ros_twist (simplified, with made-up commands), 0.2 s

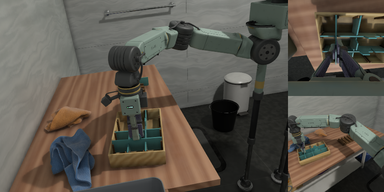R 815 245 83, 0 0 -100, -21 -98 0, 3. Camera 872 850 517, -14 -88 -45, -97 20 -10

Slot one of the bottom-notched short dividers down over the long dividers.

twist: {linear: {x: 0.000, y: -0.001, z: -0.025}, angular: {x: 0.00, y: 0.00, z: 0.00}}
gripper: {position: 0.000}
